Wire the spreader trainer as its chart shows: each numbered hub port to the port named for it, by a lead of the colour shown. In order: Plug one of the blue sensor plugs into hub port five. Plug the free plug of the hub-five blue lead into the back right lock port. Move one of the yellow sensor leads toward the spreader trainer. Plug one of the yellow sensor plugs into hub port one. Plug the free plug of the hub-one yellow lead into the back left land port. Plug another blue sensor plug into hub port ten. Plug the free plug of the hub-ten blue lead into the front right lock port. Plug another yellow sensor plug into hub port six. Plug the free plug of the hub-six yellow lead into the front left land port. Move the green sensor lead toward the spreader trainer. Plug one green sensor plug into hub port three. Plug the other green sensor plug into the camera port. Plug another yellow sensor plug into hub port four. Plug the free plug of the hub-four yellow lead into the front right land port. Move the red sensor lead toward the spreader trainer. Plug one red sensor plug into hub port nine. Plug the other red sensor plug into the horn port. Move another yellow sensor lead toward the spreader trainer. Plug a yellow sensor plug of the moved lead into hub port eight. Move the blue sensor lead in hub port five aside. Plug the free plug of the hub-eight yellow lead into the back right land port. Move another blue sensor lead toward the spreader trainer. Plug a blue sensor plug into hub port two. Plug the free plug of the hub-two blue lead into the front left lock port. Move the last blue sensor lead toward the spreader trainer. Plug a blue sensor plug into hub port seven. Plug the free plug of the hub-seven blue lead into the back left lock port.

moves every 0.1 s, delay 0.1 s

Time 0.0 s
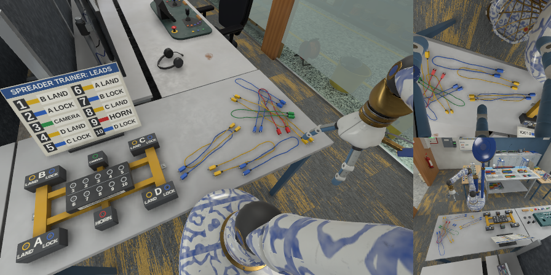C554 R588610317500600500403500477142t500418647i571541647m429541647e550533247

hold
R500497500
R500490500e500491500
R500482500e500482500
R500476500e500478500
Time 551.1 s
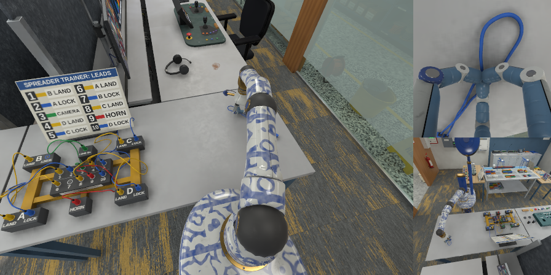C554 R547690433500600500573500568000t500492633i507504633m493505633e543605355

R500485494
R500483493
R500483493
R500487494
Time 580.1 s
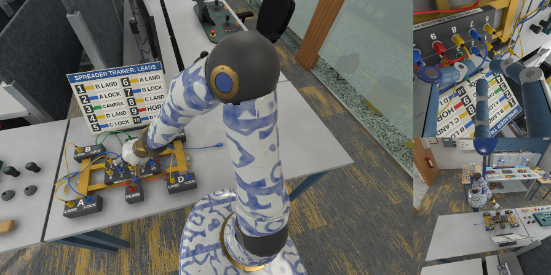C554 R430648337438576520429435527024t500480646i517510647m483510647e515536306

R523482510
R513490506
hold
hold
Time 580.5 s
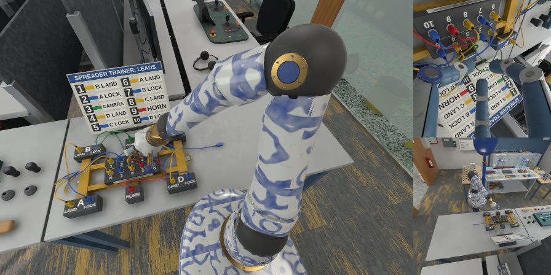C554 R440640341438576520429435527024t500480646i517510647m483510647e531534306

hold
hold
R501500501500500499500
R501503503501498497500
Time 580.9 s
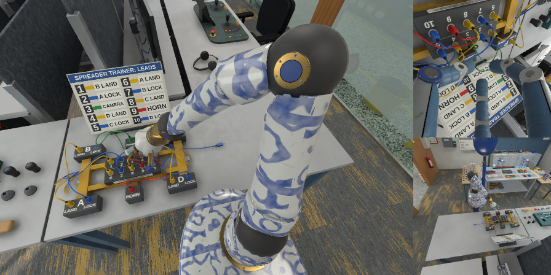C554 R440640341438576520429435527024t500480646i517510647m483510647e532535307

R502508506502496493500
R504513510503494488500
R507516513504492484500
R510519516505491480500
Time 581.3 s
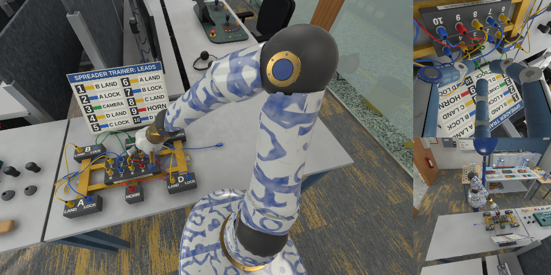C554 R441643343445581519421442521024t500480646i517510647m483510647e530536309

R513520520506489476500e472506507
R516520522507487473500e467506504
R520516523507486470500e465508503
R523510524507486467500e462509500
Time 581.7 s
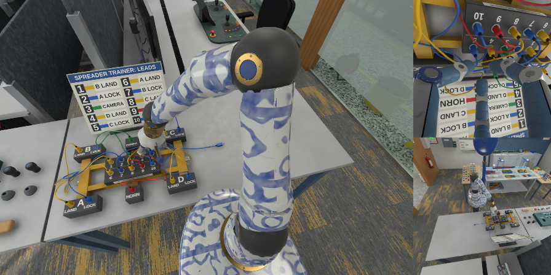C554 R448652352471594519405470503024t500480646i517510647m483510647e520539313

R525504524507487466500e459509497
R530500518504490464500e458511495
R534496510500494463500e458513494
R533489504498497464500e460514491
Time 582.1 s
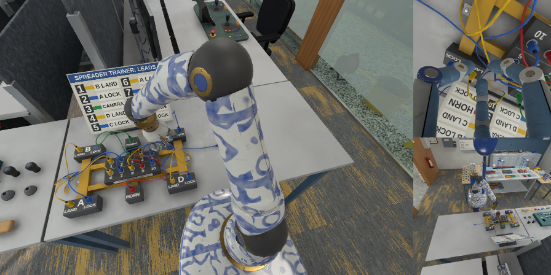C554 R460655361514596524403519483024t500480646i517510647m483510647e504543313

R527482500498499468500e463513489
R519479498499499473500e469511488
R513479497499500478500e474510488
R508482496499500484500e481508490
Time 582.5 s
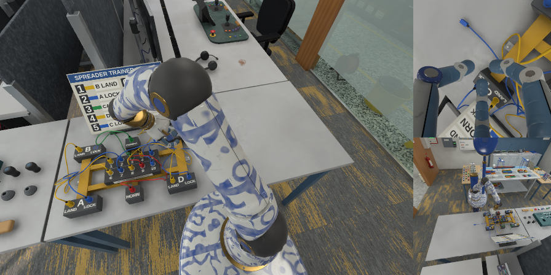C554 R473648362555581522422559479024t500480646i517510647m483510647e490548309

R504488497500500489500e488506493
R502494499e493503497
hold
hold
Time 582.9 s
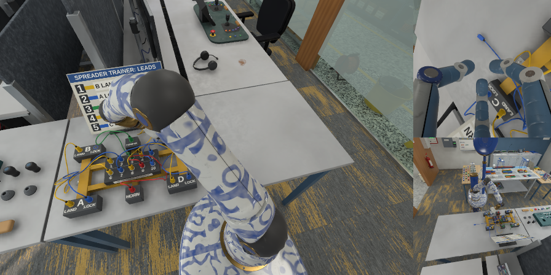C554 R476642361567571522432570479024t500480646i517510647m483510647e484550306

hold
R505511501
R510522502
R512525503
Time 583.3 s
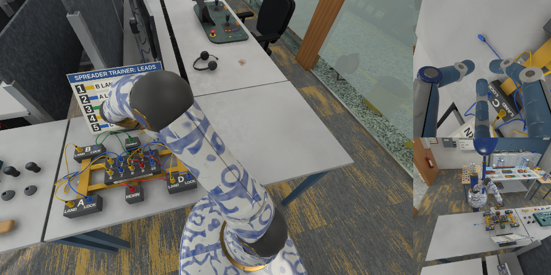C554 R476644361567571522433571479024t500480646i517510647m483510647e484551306

R510521502
R506512501
hold
hold
